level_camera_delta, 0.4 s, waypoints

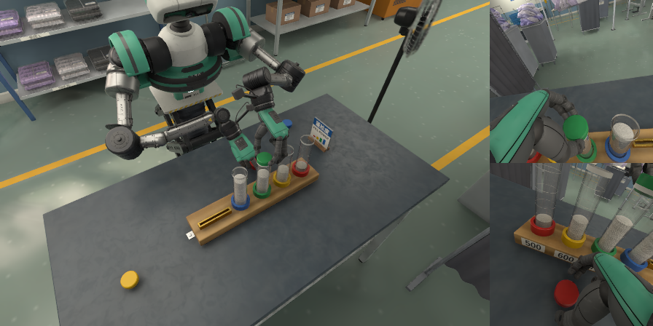R 36 755 663, 28 94 16, 47 1 -88, 63, tips 15 7 124, 23 86 125, 6 86 125, -10 40 66, -21 39 60. L 58 578 527, -24 92 -31, -78 1 63, 37, tips 16 -20 124, 25 -73 125, 6 -72 125, -10 -43 56, -22 -42 51. Base. Camera 786, 0 75 66, 100 0 0

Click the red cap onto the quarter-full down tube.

R500501499500500500501t500500500i500500500m500500500r500500500l500500500 L501516500501500500485t503463487i497520494m500519493r500500500l501500501 B500500500
